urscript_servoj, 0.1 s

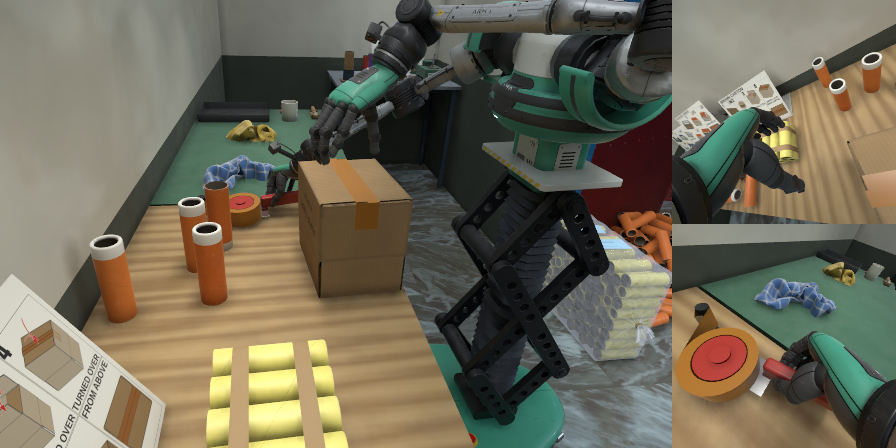R joints 50 33 -69 68 14 -72 129, 607 -293 42, 37 9 -92, 26 -97 1, 16, tips 15 31 124, 19 62 124, 4 62 125, -12 60 121, -33 60 109. L joints 126 57 -117 116 71 -74 78, 497 218 364, 0 0 -100, -96 -29 0, 88, tips 14 5 124, 21 -98 125, 4 -98 125, -12 -99 122, -27 -95 107. Torso joints 363. Base. Camera 641 912 599, -16 -87 -47, -99 17 4
servoj([0.8654, 0.5793, -1.2005, 1.1821, 0.2483, -1.2571, 2.2503]) # right
rq_move(212) # right
set_thumb([0.015, 0.031, 0.124]) # right
set_index([0.019, 0.062, 0.124]) # right
set_middle([0.004, 0.062, 0.125]) # right
set_ring([-0.012, 0.060, 0.121]) # right
set_little([-0.033, 0.060, 0.109]) # right
servoj([2.1994, 0.9871, -2.0384, 2.0212, 1.2432, -1.2990, 1.3594]) # left
rq_move(21) # left
set_thumb([0.014, 0.005, 0.124]) # left
set_index([0.021, -0.098, 0.125]) # left
set_middle([0.004, -0.098, 0.125]) # left
set_ring([-0.012, -0.099, 0.122]) # left
set_little([-0.027, -0.095, 0.107]) # left
set_torso([0.363])
set_base([0.000, 0.000, 0.0000])

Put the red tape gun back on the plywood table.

servoj([0.8531, 0.5700, -1.2003, 1.1595, 0.2459, -1.2436, 2.2546]) # right
rq_move(253) # right
set_thumb([0.024, 0.072, 0.102]) # right
set_index([0.020, 0.041, 0.116]) # right
set_middle([0.005, 0.054, 0.122]) # right
set_ring([-0.011, 0.052, 0.118]) # right
set_little([-0.028, 0.060, 0.109]) # right
servoj([2.2003, 0.9880, -2.0380, 2.0224, 1.2437, -1.2998, 1.3593]) # left
set_thumb([0.015, 0.005, 0.124]) # left
set_middle([0.004, -0.099, 0.125]) # left
set_ring([-0.012, -0.099, 0.121]) # left
set_little([-0.028, -0.099, 0.105]) # left
set_base([0.000, 0.000, 0.0002])
